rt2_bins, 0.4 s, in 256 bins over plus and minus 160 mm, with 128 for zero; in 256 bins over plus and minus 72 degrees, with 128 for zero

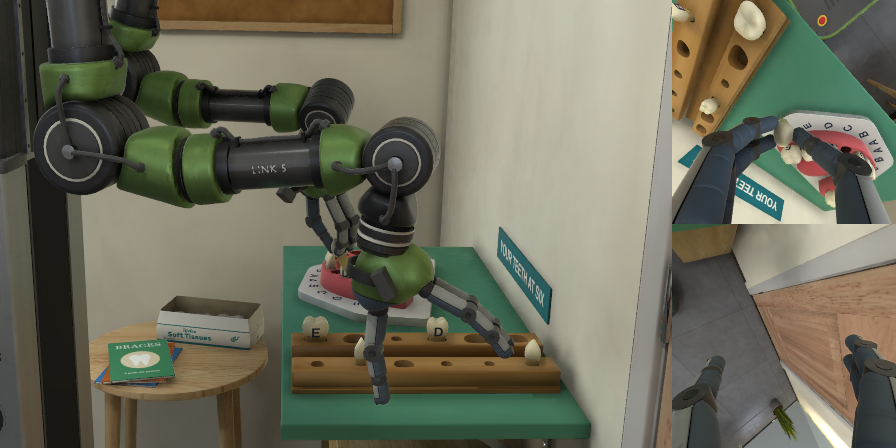R 489 -264 169, 50 -5 -87, 86 -9 50, 126, tips 0 -75 146, 12 74 147, -12 74 147. L 320 241 149, 28 3 -96, -69 70 -19, 14, tips 0 17 145, 12 -14 146, -12 -14 146. Base. Camera 473 -1195 581, -10 96 -27, 99 11 2

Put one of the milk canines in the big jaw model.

0 128 128 128 128 128 128 0 128 128 128 128 128 128 128 128 128 132 188 126 130 153 54 255 128 128 128 128 128 128 128 128 128 128 128 128
